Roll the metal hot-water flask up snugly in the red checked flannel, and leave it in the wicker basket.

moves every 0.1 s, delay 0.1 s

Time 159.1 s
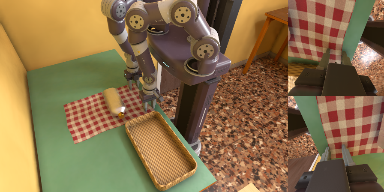C544 R485695471500600500410500456038e470571457 L508695427500600500590499543038e496569429

hold
hold
L501502500
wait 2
R500501500500500500490 L501502500500500500488
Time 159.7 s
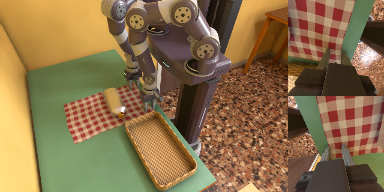C544 R485695471500600500410501456038e470571457 L509695427500600500590499543038e496569429

R500500500500500500490 L500501500
R500499499500500501490 L499501500500500500490
R499499499500500501490 L499501499500500501490
R499500500500500500490 L499500499500500501490
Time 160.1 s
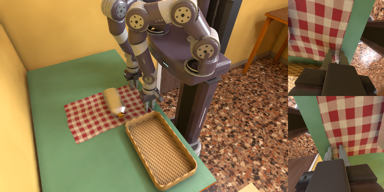C544 R485695471500600501410500456018e470571457 L508695427500600500590500543018e496569429

R499500500500500500491 L499501499500500500491
R499500499500500500494 L499500499500500500492
R499500499
R500499499500500500495 L500499500500500500495
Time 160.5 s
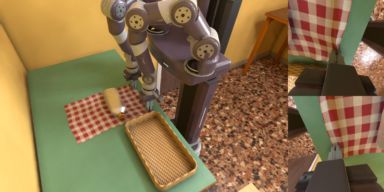C544 R484695471500600501410500456003e470571457 L508695427500600500590500543007e496569429

R500495500 L500495500
R501492500 L501492500
R501489500 L501489500
R500487500 L501487500
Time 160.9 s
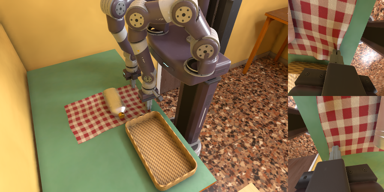C544 R484692471500600501410501456000e470567458 L507692427500600500590500543002e497566428

R500490500 L500490500
hold
L501499500
hold
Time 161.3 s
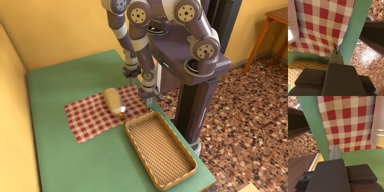C544 R484690471500600501410501456000e471565458 L507689427500600500590500543002e498563428

R501499500500500500519 L501499500
R502501501
R503505501500500501538
R504507501
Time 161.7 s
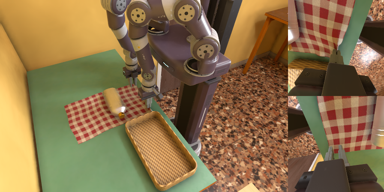C544 R484691471500600501410500456038e471566458 L507689427500600500590500543002e498563428

R504507502
R503504502
hold
R501500500
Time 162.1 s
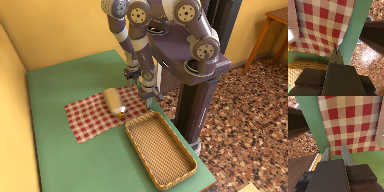C544 R485693471500600501410500456038e471569457 L507689427500600500590500543002e498563428

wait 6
R501500501
R500501500
R499502500
R500503500
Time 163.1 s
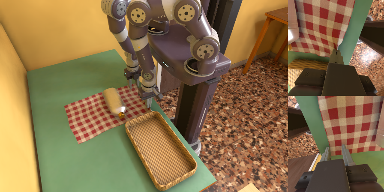C544 R485693471500600501410500456038e470569457 L507689427500600500590500543002e498563428

R501504500
R501504500
R501503500
R501503500
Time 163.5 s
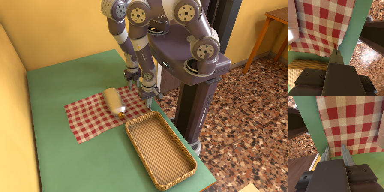C544 R485695471500600501410500456038e470571457 L507689427500600500590500543002e498563428

hold
R501502500
hold
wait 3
R501502500499500500490
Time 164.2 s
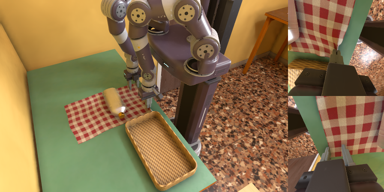C544 R485695471500600501410500456038e470571457 L507689427500600500590500543002e498563428

R500502500499500500490
R499502499500500500490
R499502499500500500490
R499501499500500500490
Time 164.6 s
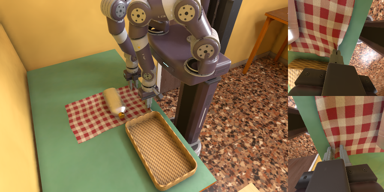C544 R484695471500600500410500456018e470571457 L507689427500600500590500543002e498563428

R499502500500501500491
R499501500500500501492
R500500500
R501498500500500500495
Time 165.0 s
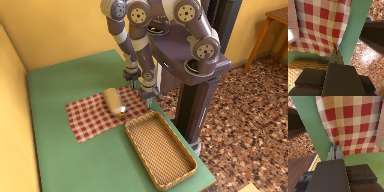C544 R484695471500600501410500456007e470571457 L507689427500600500590500543002e498563428

R500494500
R500490501
R501488500
R501489500
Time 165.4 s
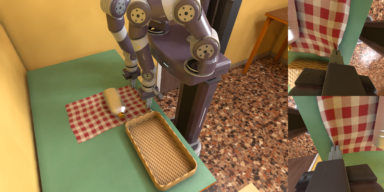C544 R484691471500600500410500456002e470567458 L507689427500600500590500543002e498563428

hold
hold
hold
R501499500
R501497500 L501498500
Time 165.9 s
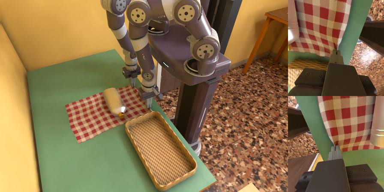C544 R483690471500600500410500456002e471565459 L507689427500600500590500543002e498563428

R501493500 L501492500
R501487501 L502486500
R501480501 L502479500
R501474500 L501472500
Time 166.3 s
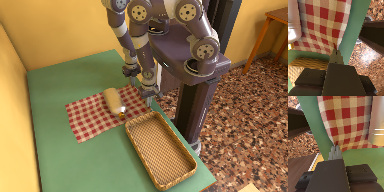C544 R483686471500600500410500456002e472559460 L507685427500600500590500543002e500557428

R501467500 L501465500
R498465498 L497463498
R487471493 L484470492
R477480489 L474478487
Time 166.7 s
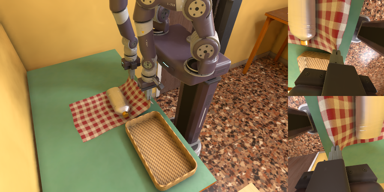C544 R482672470500600500410500456002e477544466 L506670426500600500590500543002e508542424

R475489488 L474487487
R478494489 L477493489
R481496490 L478494490
R481499490 L479498490
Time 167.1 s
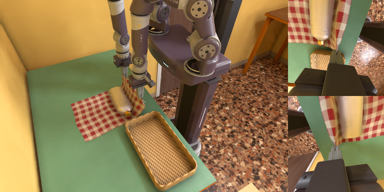C544 R471667465501600500410501456002e476540469 L494665420501600500590499543002e507539419

R480503490 L478503489
R478507490 L476506488
R476513489 L474512487
R477520489 L474520487
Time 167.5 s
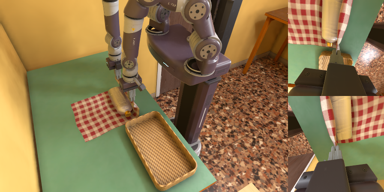C544 R462670460501600500410501456002e471545467 L484667415501600501590499543002e502544415

R482518490 L480519490
R488510493 L488514493
R491506496 L492511496
R491505496 L493510497
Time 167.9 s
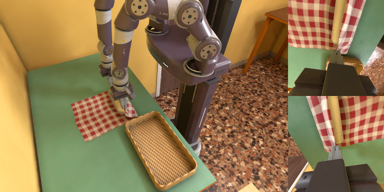C544 R454677456501600500410501456002e466552465 L475675411501600501590499543002e496552413

R491505496500500501522 L492510496500500501522
R493503497 L494506496
R495501497500500500516 L496501497500499500528
R496499497 L495499498
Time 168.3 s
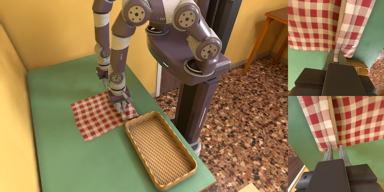C544 R450679454500600501410500456030e465554465 L472679410501600501590499543030e494555411

R492498496500500500508 L491499496499500501508
R477500489 L478500489
R463502482 L463501482500500500500
R458506480 L457506479
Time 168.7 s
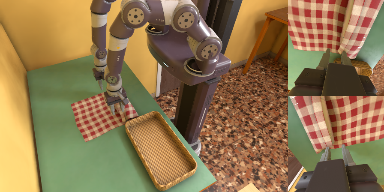C544 R443679451501600501410501456038e462557464 L464679406500600500590500544038e491559409

R458511480500500501500 L457511479
R459512480 L458512479
R460513480 L459512480
R461516481 L461516481
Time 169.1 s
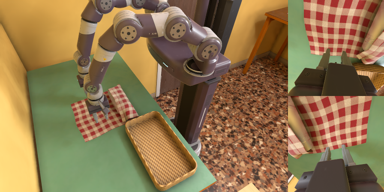C544 R423684441501600501410501456038e455571462 L445684396501600500590499544038e485573404

R465519483 L464519482
R477516489 L476516488
R490510495 L490511495
R498503499
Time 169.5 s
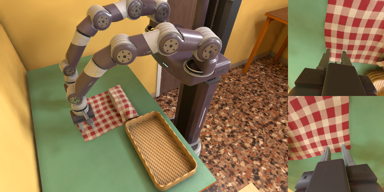C544 R410692435501600501410501456038e452585461 L431691390501600500590498544038e482589401

hold
hold
R501500500
hold
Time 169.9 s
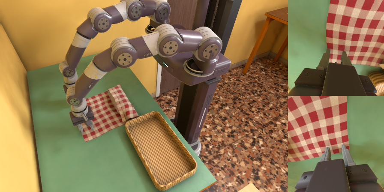C544 R410692435500600501410500456038e452585461 L431692390500600500590500544038e483589401

hold
R499499497 L502500499
R496500492 L502500495
R494501489 L503501493
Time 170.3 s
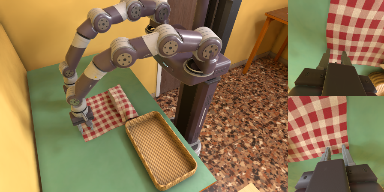C544 R409692434500600501410500456038e452587461 L431692389500600500590500544038e483590400

R494502489 L503503493
R496503492 L502504495
R499504497 L502504498
R501504500 L501503500
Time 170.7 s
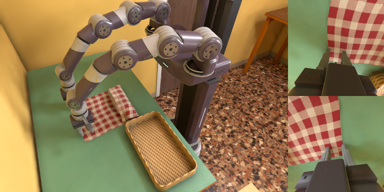C544 R407694430500600501410501456038e452593459 L432694386501600500590499544038e483591399

R501504501 L501503501
R501503501 L501503501
R501503501 L501503500
hold
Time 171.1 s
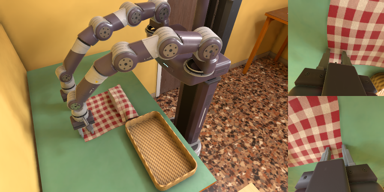C544 R407695430500600500410500456038e452595459 L432695387500600500590500544038e483593399

hold
R502503501500501500490 L502503500500500500490
R502503501500501500490 L502503501500500500490
R503502502500500500490 L503502501500500500490
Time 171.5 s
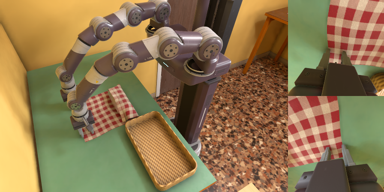C544 R407695430500600500410500456028e452594460 L432695387500600500590500544028e483593399

R503502502500500500490 L503502501500500500490
R503502502501500500490 L503502501500500500491
R504501502501500500490 L504501501500500500491
R503501502500500499491 L503501501501500499495
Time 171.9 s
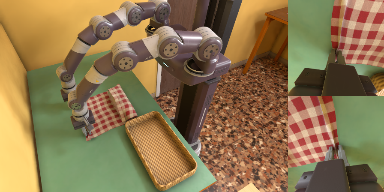C544 R408695430499600500410500456013e452593459 L432695387500600500590500544009e483592399

R502500502500500499494 L503500501501500499495
R502497502 L502497501500500500500
R502494501500500500495 L502493501
R502490501 L502490501
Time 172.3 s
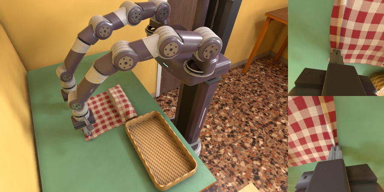C544 R408695430500600500410501456002e452592460 L433695387500600500590499544002e483590399

R503487501 L502488501
R503489501 L502488500
L502494500
R501498500
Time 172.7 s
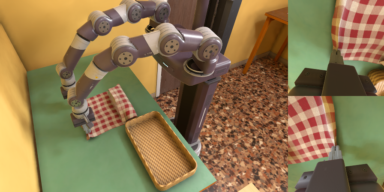C544 R409691430500600500410500456002e453587460 L433690387500600500590500544002e483586399

hold
hold
R502488502 L502489501
R503478502 L503479502
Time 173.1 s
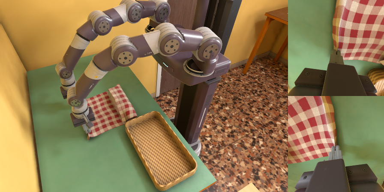C544 R409690430500600500410501456002e453585460 L433690387501600500590499544002e483585399

R504474502 L503475502
R504473502 L504475503
R508466505 L508468505
R515458509 L514460508
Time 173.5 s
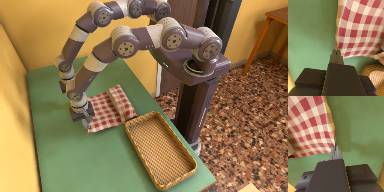C544 R410678431500600500410500456002e455572461 L435679388500600500590500544002e485573400

R521455512 L519458511
R526457514 L523460513
R529462516 L527463514
R532466517 L529467516
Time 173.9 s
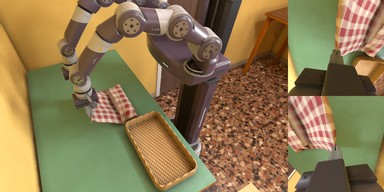C544 R419660437499600500410499456002e462551466 L443662393499600500590500544002e493553404

R535470518 L532471518
R538475520 L536475519
R541480522 L538480520
R543485523 L539485521
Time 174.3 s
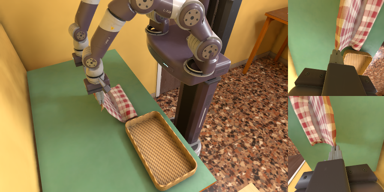C544 R435648445499600500410499456002e474535472 L458650401499600500590501544002e504538409

R544491523 L541491522
R544497523 L541497522
R544504523 L541503522
R543511523 L541509522
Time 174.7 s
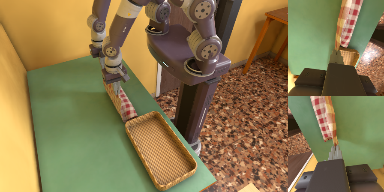C544 R454645455499600500410499456002e484528477 L475647410499600500590500544002e514531414

R541518522 L539516521
R538522520 L537521519
R533526516 L532524516
R528528513 L527526513
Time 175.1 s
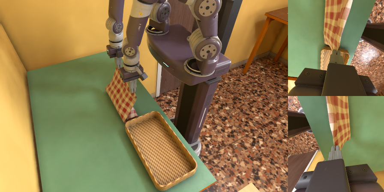C544 R471654465500600500410500456002e485530475 L492655419500600500590500544002e515533419

R523533511 L523531511
R521539510 L520537510e473529511
R516544508 L515541507e467537510
R508546504 L509544504
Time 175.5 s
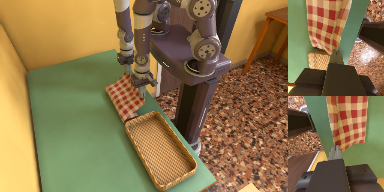C544 R481670469500600501410501456002e479546467 L501670424501600500590500544002e503546424

R499546500 L500544500
R490544496499500500522 L491542496500500501522
R491532496 L492530496
R498514498500500501500 L499513499
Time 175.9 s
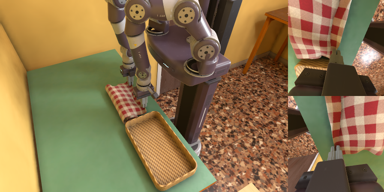C544 R479691469501600501410501456024e471565462 L500689423501600500590499544002e494563424

R504502501 L505502502
R506498503 L507498503
R507496503 L507496503
R507493503 L506493503
